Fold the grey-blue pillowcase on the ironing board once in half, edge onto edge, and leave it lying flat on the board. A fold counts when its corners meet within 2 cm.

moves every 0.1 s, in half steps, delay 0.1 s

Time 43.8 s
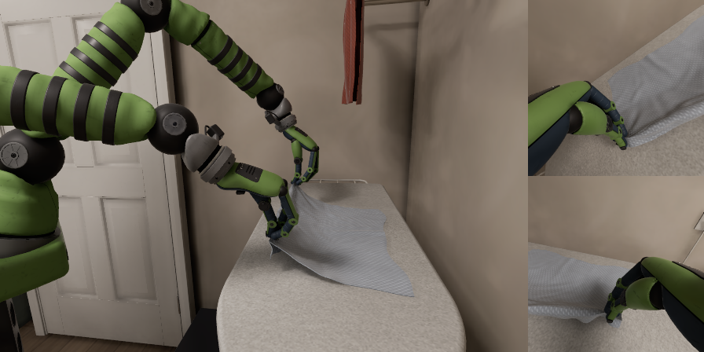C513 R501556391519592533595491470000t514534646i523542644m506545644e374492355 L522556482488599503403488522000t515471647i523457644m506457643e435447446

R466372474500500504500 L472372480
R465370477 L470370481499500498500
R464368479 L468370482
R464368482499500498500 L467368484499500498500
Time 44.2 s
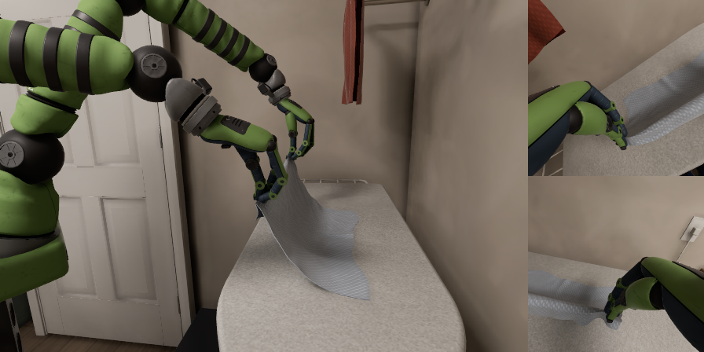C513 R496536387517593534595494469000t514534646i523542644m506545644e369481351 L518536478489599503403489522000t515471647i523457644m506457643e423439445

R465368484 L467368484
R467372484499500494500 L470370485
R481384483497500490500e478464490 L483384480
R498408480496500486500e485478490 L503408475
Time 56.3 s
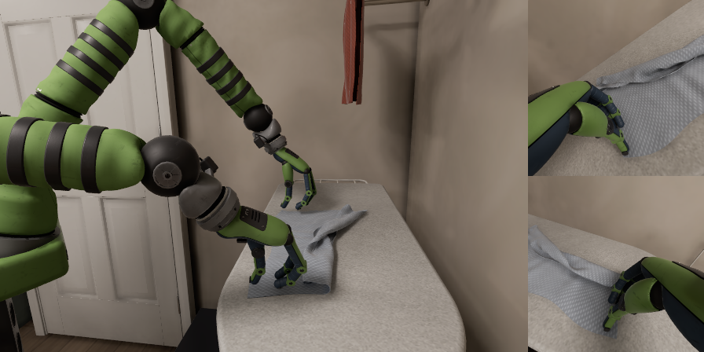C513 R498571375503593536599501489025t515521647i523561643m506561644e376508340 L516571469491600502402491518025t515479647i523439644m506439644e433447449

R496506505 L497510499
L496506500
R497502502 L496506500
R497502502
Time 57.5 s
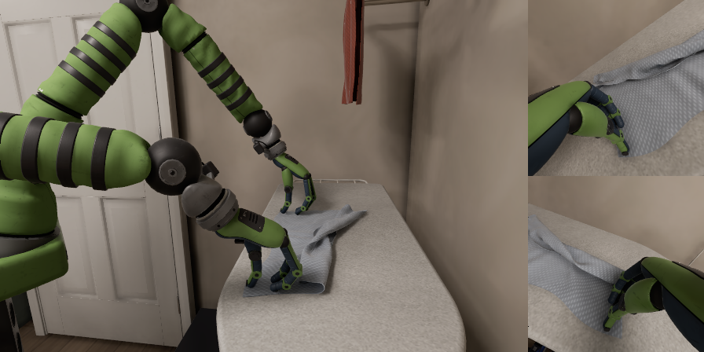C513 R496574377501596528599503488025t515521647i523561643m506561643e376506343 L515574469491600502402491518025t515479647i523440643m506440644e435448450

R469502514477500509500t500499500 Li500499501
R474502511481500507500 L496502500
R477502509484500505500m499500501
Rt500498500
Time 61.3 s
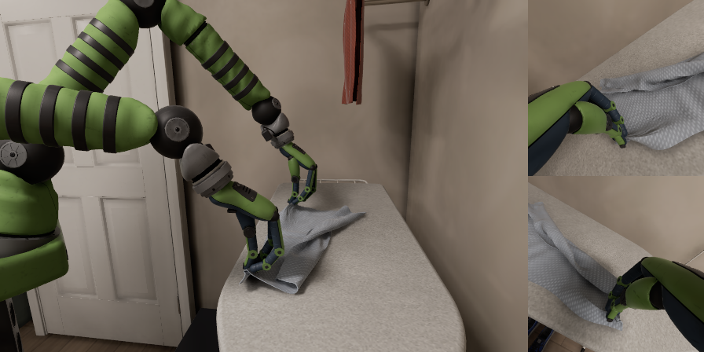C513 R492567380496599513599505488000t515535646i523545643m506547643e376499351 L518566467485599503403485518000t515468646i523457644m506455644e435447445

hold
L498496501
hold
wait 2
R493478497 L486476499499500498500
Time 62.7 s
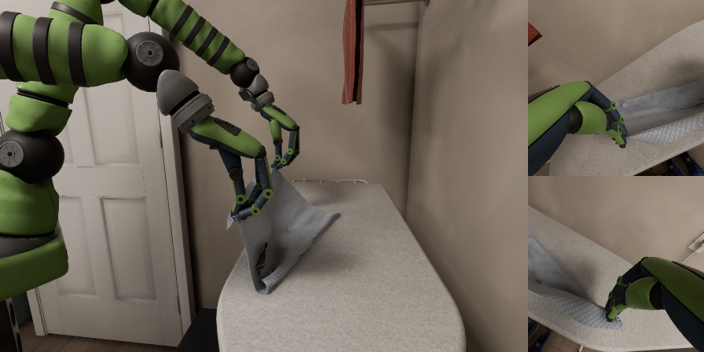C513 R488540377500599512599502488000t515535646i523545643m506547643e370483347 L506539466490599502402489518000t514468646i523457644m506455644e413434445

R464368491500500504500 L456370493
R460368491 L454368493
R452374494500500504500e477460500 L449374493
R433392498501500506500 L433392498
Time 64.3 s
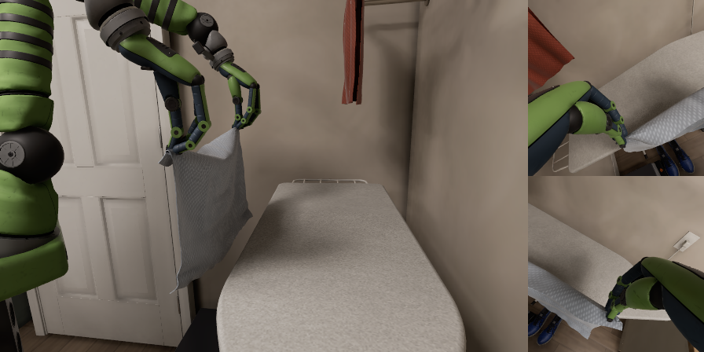C513 R465515376491599514599510489000t515535646i523545643m506547643e354460338 L483515466490599502402490518000t514468646i523457644m506455644e379426444

R496498500
hold
hold
hold
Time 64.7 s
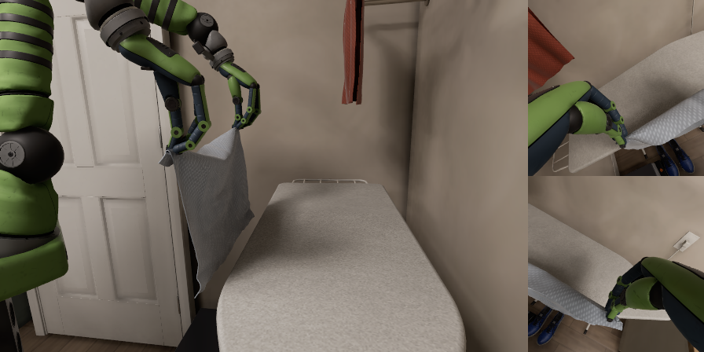C513 R465515376491599514599510489000t515535646i523545643m506547643e354460338 L483515466490599502402490518000t514468646i523457644m506455644e379426444

hold
hold
hold
hold
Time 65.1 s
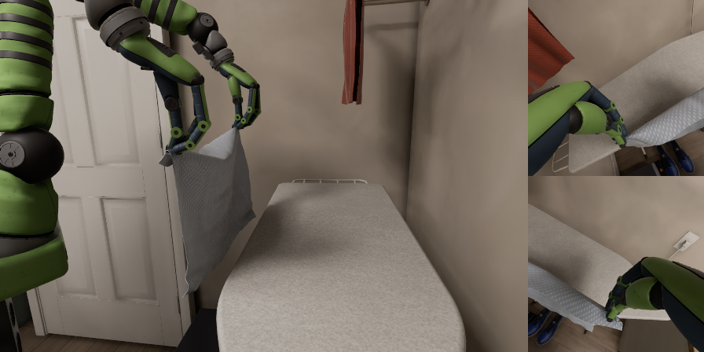C513 R465515376491599514599510489000t515535646i523545643m506547643e354460338 L483515466490599502402490518000t514468646i523457644m506455644e379426444

hold
hold
hold
hold
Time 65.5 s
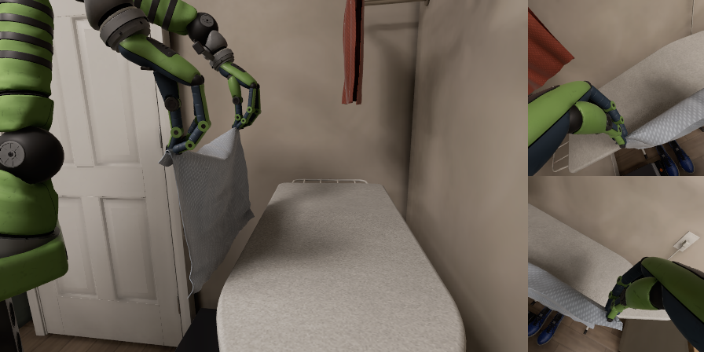C513 R465515376491599514599510489000t515535646i523545643m506547643e354460338 L483515466490599502402490518000t514468646i523457644m506455644e379426444

hold
hold
hold
hold
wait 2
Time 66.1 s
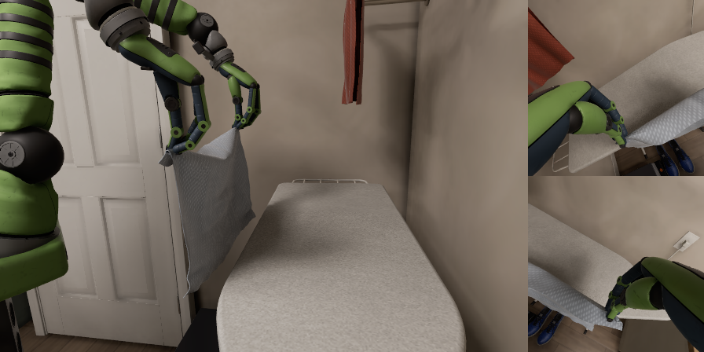C513 R465515376491599514599510489000t515535646i523545643m506547643e354460338 L483515466490599502402490518000t514468646i523457644m506455644e379426444

hold
hold
hold
hold
R512510497 L511512496
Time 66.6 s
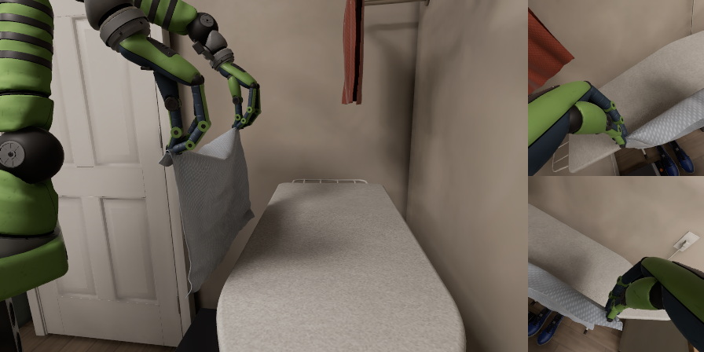C513 R465515376491599514599510489000t515535646i523545643m506547643e354460338 L483515466490599502402490518000t514468646i523457644m506455644e379426444

R531524493 L528524493
R558538488500502496500 L556538488
R578542486498502489500 L579542483
R592534482499502479500 L600534480
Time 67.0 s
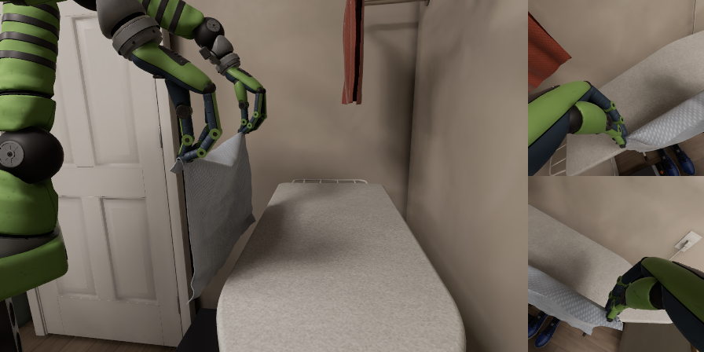C513 R469518375492599514599510489000t515535646i523545643m506547643e357464340 L487518466490599502402490518000t514468646i523457644m506455644e383427444

R599520478499500470500 L612522477500500500500
R600508476501500462500 L618506476
R598500477499498456500 L620498475
R594500479501498451500 L618496476
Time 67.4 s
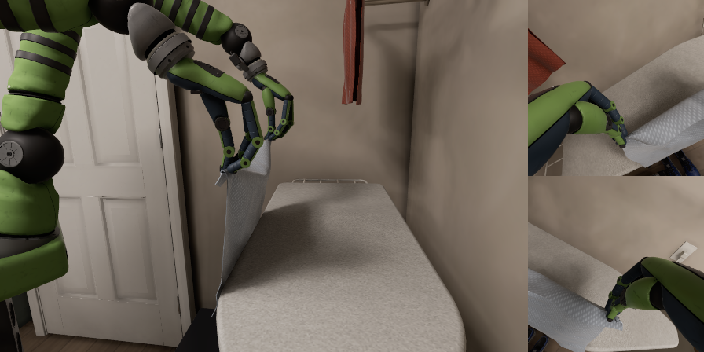C513 R488523372507599513599494488000t515535646i523545643m506547643e364474343 L506523462489599502402489518000t514468646i523457644m506455644e400429445

R591506481500498449500 L617502477
R589522482502498448500 L613518479
R588542480503498450500 L611536478
R584566480502498452500 L604556480
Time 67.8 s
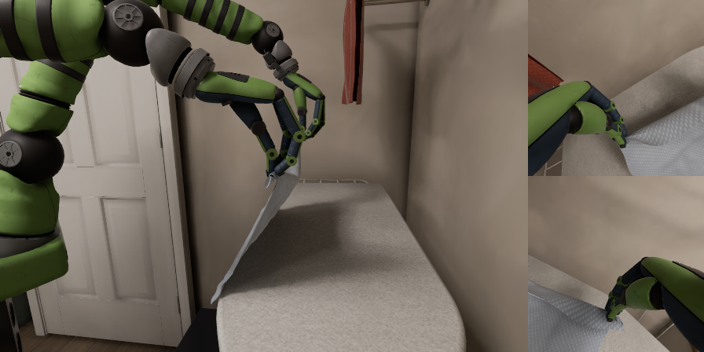C513 R502523369530595513595472489000t515535646i523545643m506547643e367479343 L522523459489599502402489518000t514468646i523457644m506455644e416435443

R575580481501498455500 L595570480
R556578488501498462500 L572568485
R538568494501496471500 L552558490
R525556495500496477500 L537548492
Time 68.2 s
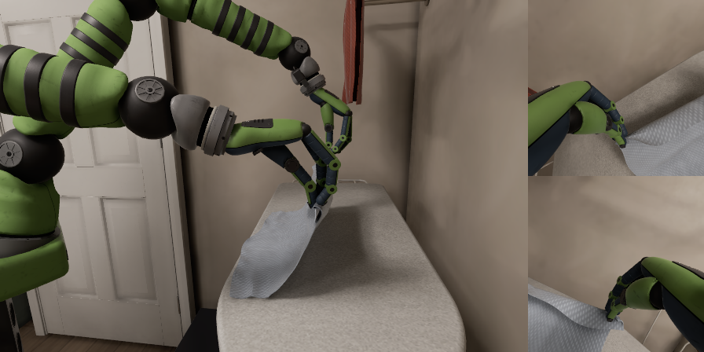C513 R517536365553584515585448489000t515535646i523545643m506547643e371488346 L539534455489599502402489519000t514468646i523457644m506455644e432443441

R520548495499498479500 L531544493
R517554497499498479500 L526550494
R513564499499498479500i499496499 L520562498501500502500
R504568500 L505570501500500504500
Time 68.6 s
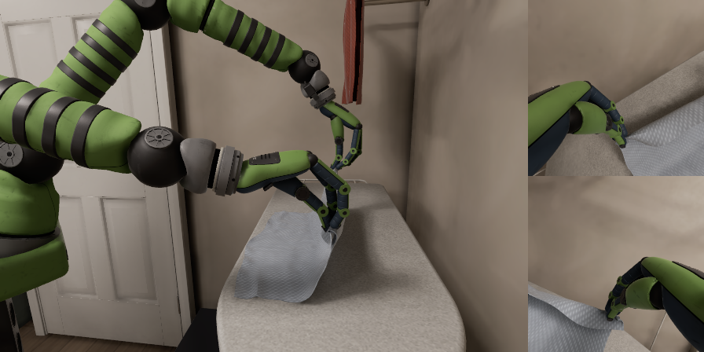C513 R521544365560578516580440490000t515536646i523544643m506548643e374494357 L544541454489599502402489518000t514468646i523457644m506455644e439448441

R493556504501500502500 L488562507503500510500
R481542507503500517500m500496499 L472550512503500512500
R468528510503500528500 L458536516504500514500
R463518513503500533500 L448530515502500515500
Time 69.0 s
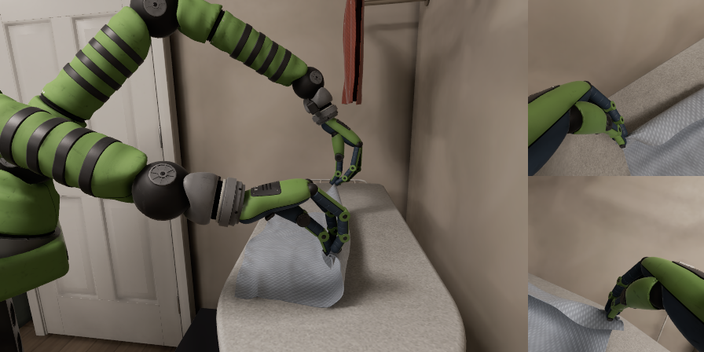C513 R522554366562577517579439491000t515536646i523544643m506548643e376500362 L544551455485599503403485518000t514468646i523457644m506455644e443452440

R460510515503500533500 L443526518502500515500
R452504517504500535500e492490405 L435526520503500512500
R441504519505500539500e492492421 L423530523
R431514525506498545500 L412534524
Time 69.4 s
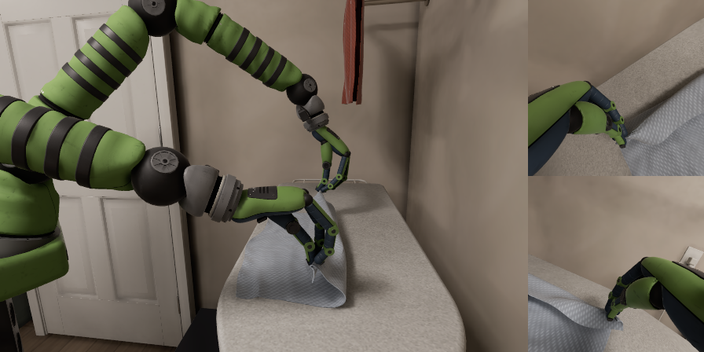C513 R515558367546587518589456488000t515536646i523545644m506547644e375498348 L534557458477597504404477518000t514468646i523457644m506455644e442452441

R428524527505498548500 L408536525
R433530524506498545500 L416534522
R442528520505498539500 L427530518
R457522514504498530500 L447520513
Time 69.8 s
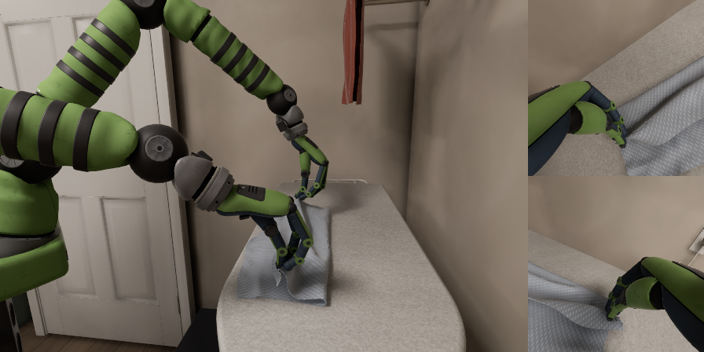C513 R503563371523595521597479488000t515536646i523545644m506547644e374496340 L521563462476597505405476518000t514468646i523457644m506455644e437447443

L467512508
R486504504
hold
L496498500
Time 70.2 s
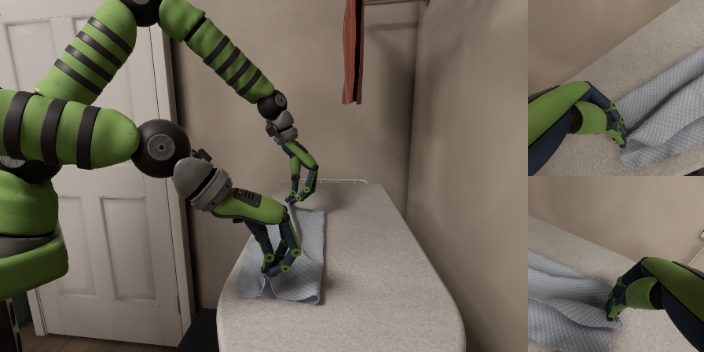C513 R499565373513597522599489488000t515536646i523545644m506547644e374498340 L516565463476597505405476518000t514468646i523457644m506455644e434446445

hold
hold
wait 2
R485496502502500508500 L486496504
R473496505503500517500 L472496507499500503500
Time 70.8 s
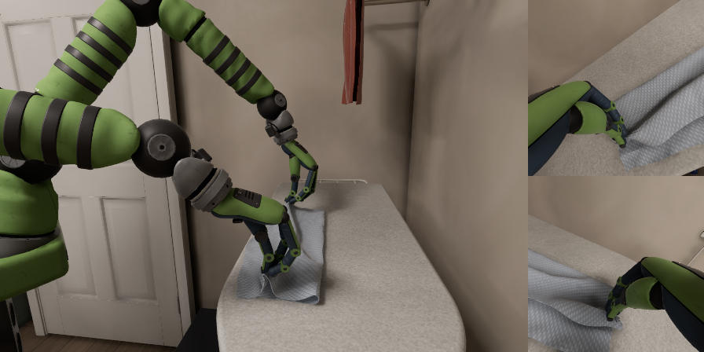C513 R499565373513597523599490488000t515536646i523545644m506547644e374498340 L516565463476597505405476518000t514468646i523457644m506455644e434446445

R458496508504500526500 L454496513
R445498514503500533500 L443500518500500504500
R437508515504500530500 L435510520500500504500
R437516515503500524500 L437520519
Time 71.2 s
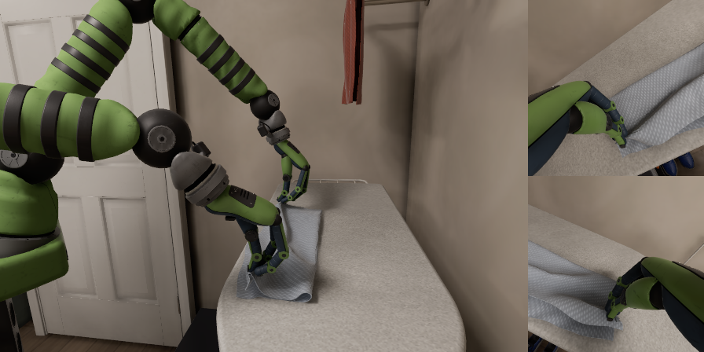C513 R492565374500597525599503488000t515536646i523545644m506547644e374498340 L509565465474597505405474518000t514468646i523457644m506455644e431444445

R458526508502500515500 L464532510
R486534504501500509500 L495536503
R507534500 L521534497
R515528498 L527528495
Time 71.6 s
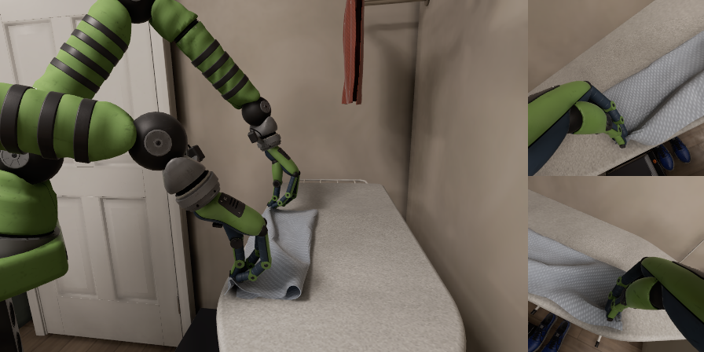C513 R486570376491596526599512488000t515536646i523545644m506547644e374497339 L504570466473596505405473518000t514468646i523457644m506455644e430444446

R515518498 L526518496
R510512497 L517512497
L511506498
hold
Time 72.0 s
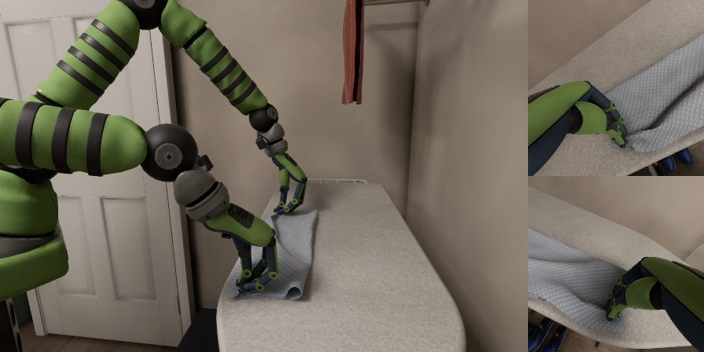C513 R489573375491596526598513488000t515536646i523545644m506547644e376503341 L508573466473596505406473518000t514468646i523457644m506455644e435447447

Rt501509499
hold
hold
Ri498495498
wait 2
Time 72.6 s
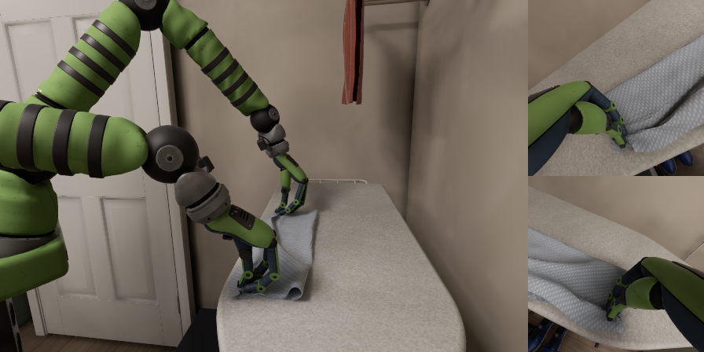C513 R489573375491596526598513488000t515536645i523545644m506547644e376504342 L509574466473596505405473518000t514468646i523457643m506455644e436448447

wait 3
R497496502 L498494501500504500500
R498494504 L498492504500508500500
R498494508 L498490508500512500500
R500494512 L498492513500512500500
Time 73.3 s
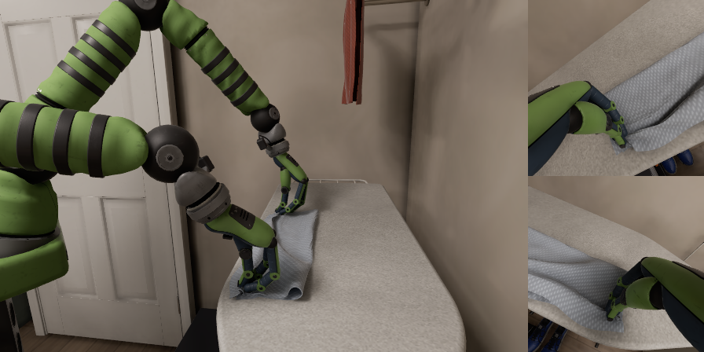C513 R489573375491596526598513488000t515536645i522544644m506547644e376504342 L509573466473596505406473520000t514468646i523457644m506455644e436448447

R499496514 L498494515500512500500
R499498514 L498496515500512500500
R497500511 L497500511500512500500
R498500508 L498502508500512500500
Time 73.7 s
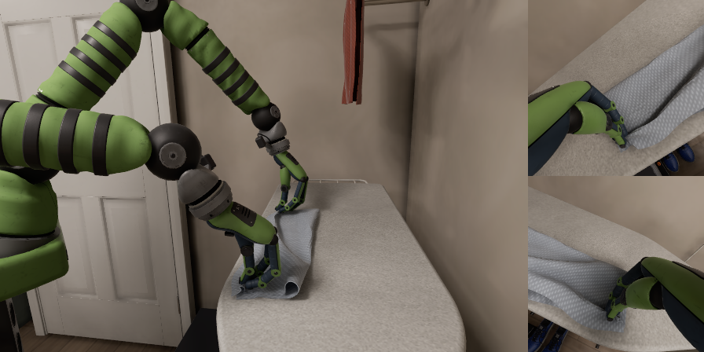C513 R490573377491596526598513488000t515536645i522544644m506547644e376504344 L509573468473596507408472526000t514468646i523457644m506455644e436448448

R498502504 L498504504500510500500
L498502501
hold
hold
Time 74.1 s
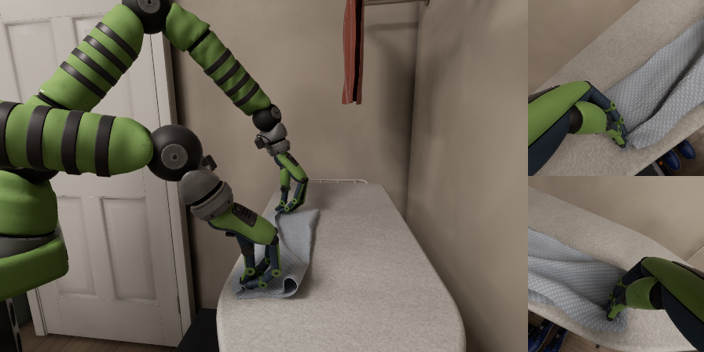C513 R490573378491596526598513488000t515536645i523544644m506547644e376505345 L509574469474596509409472531000t514468646i523457644m506455644e436449449

R495498499
hold
hold
R497498499
hold
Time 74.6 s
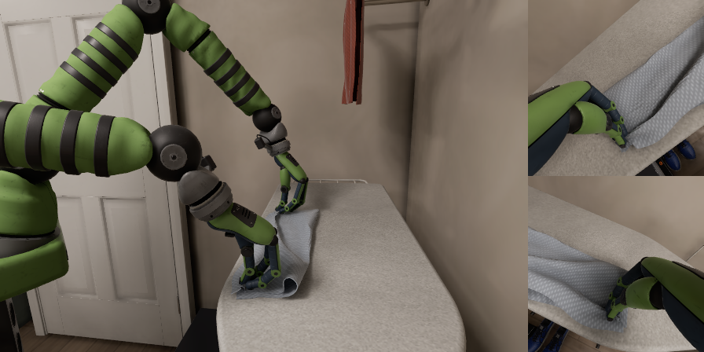C513 R490573378491596526598513488000t515536645i522544644m506547644e376505344 L509574469474596509409472531000t514468646i523457644m506455644e436449449

hold
Ri499496498 Lt501491500m500503498
Rt500499501i501505500m500505500 Lt501500501i500495500m500495500
Rt500480502i501517501m500520501 Lt500516501i501479501m500485500
R496494500t500471500i501531501m500526500 L497496499501500497500t500528499i501474500m500470500
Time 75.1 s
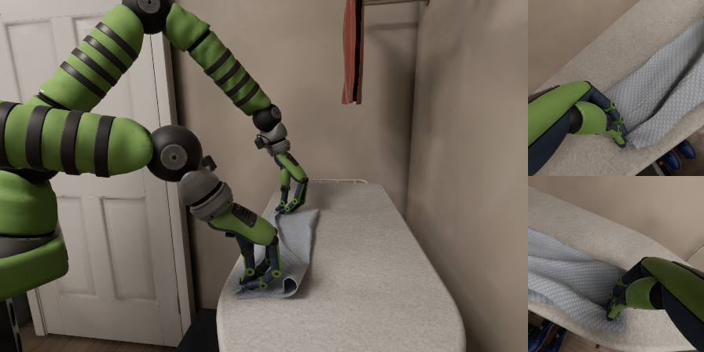C513 R490573378491596526598513488000t515536646i523548644m506550644e376505344 L509574469474596509409472531000t515468647i523454643m506453644e436449449

R496490500499500498500t500471499i500522500 L497490499t500526498i501474500m500476500
R495484499t500483498i499517499m500519499 L497484499i499476500m500478500
R493468488500500496500m500512499 L494472501498500497500t500506499i498481500m500482500
R487452475499500494500m500505500 L490454503497500495500i498486500m500486500
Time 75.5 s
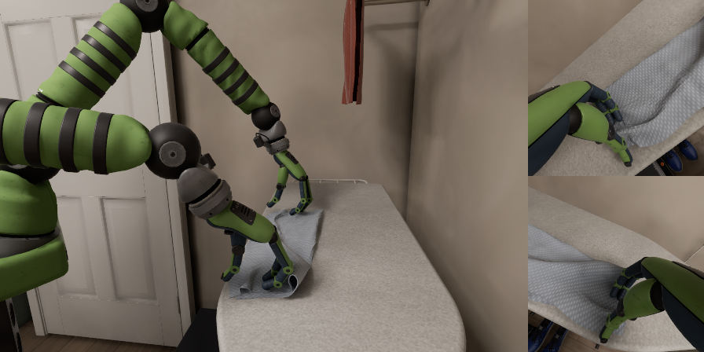C513 R490572378491596525599512488057t515505646i523576644m506578643e376504344 L509572469475596509409473531056t515494646i523423643m506424643e435448449

R481432460499500491500m500499501 L488432507498500492500i499496500m500496500
R476418449498500489500m500497501 L486418508497500490500i501504501m500505501
R475414443500500488500 L485414509496500489500i501507501
R473416444498500489500e462434441 L485416509496500489500m500505500
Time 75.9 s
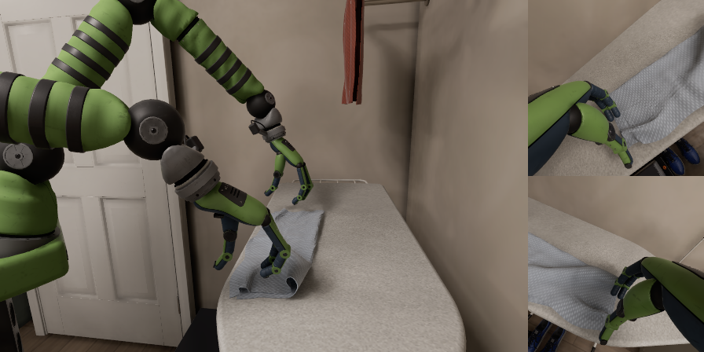C513 R488562371496597525599507488060t515504645i523578644m506579644e373495337 L508563470479597507408478531063t515496646i523417644m506418644e430444448

R479432452499500491500 L486430508i500503500
R482448466 L490448506499500494500
L493470504
R493484492
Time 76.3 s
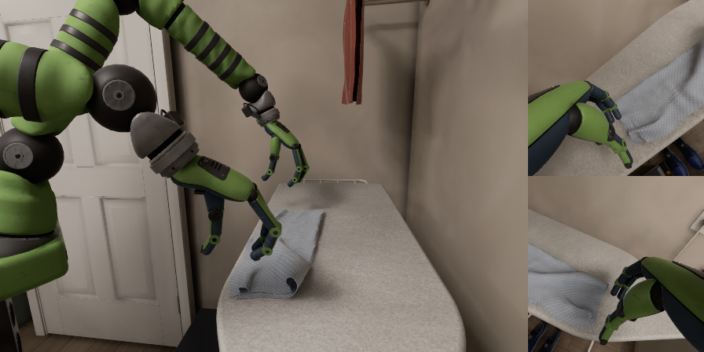C513 R485552364500597524599503488060t515504645i523578644m506579644e367485329 L507552471483598506407482532059t515496646i523421644m506421643e422439447

hold
hold
hold
R492496495497500499500 L496496477499510498500
R488494488 L494496455498520497500
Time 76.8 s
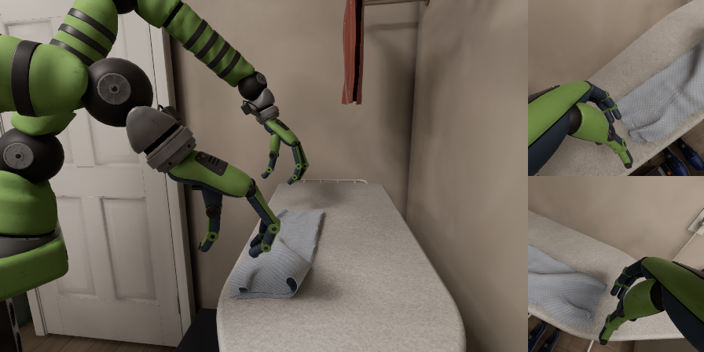C513 R485551364500597524599503488060t515504645i523578644m506579644e366484328 L507551471484598506407483532059t515496646i523421644m506421643e421438447

R483490482496500500500 L492496428494532494500
R477490477494500501500 L491496410494540494500
R473488474491500501500 L491496398493544492500
R471486471489498502500 L490496394493548492500
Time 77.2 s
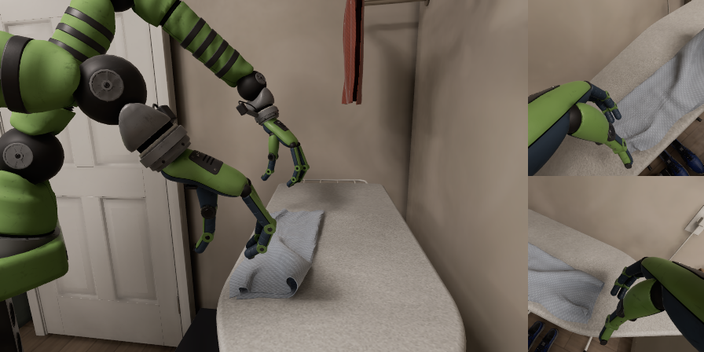C513 R483550362500597523599503488060t515504645i523578644m506579644e365482327 L506551464486599506410485542059t515496646i523421644m506421643e420437446

R467484464489498502500 L489496392493548492500
R463482457488500503500 L489496392493548492500
R461484451 L491498391493548492500
R460484449494500501500 L490498390493548492500
